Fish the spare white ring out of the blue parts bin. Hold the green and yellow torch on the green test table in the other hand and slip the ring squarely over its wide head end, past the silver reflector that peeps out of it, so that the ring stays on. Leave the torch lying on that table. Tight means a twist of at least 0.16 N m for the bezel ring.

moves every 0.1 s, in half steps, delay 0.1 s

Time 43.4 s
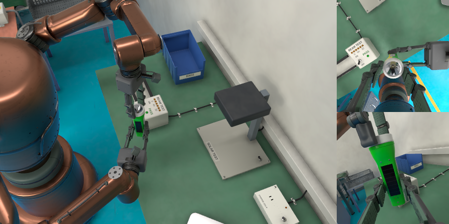C552 R467762432511507599599500489035e386748318 L467734434499600500454500411052e446683517

hold
L498498501500506500528
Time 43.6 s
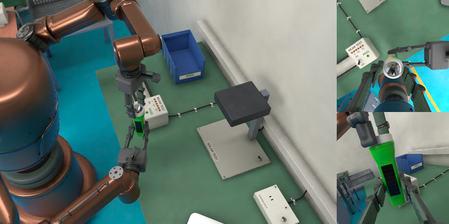C552 R467762432511507599599500489035e386748318 L467734434500600500454500411052e446683517

hold
hold
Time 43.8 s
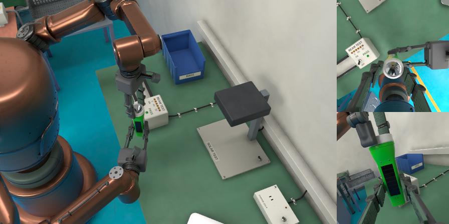C552 R467762432509507599600500491035e386748318 L467734434500600500453500412055e446683517

R502498500500500500500 L500500500
R500498498500504500500
